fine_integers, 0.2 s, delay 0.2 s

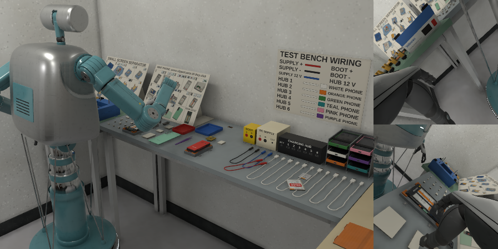R 430 -204 866, 1 0 -100, 0 100 0, 73, tips 15 3 124, 21 91 126, 4 91 126. L 80 306 720, 0 0 -100, -100 -1 0, 96, tips 15 12 123, 21 -106 124, 4 -106 125. Base. Camera -846 -1575 1543, 70 62 -36, 66 -75 -1
43039,-20362,86600,55,31287,-57,7299,1519,302,12435,2111,9090,12575,414,9112,12561,8032,30555,72031,22306,-22119,-23,9600,1516,1198,12310,2121,-10567,12424,411,-10621,12529,0,0,0

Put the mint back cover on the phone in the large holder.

40002,-30296,86156,57,31360,-92,7412,1529,221,12429,2106,9138,12570,418,9167,12559,8019,30546,72033,22308,-22120,-32,9600,1514,1198,12310,2122,-10567,12424,411,-10621,12530,2,-20,0
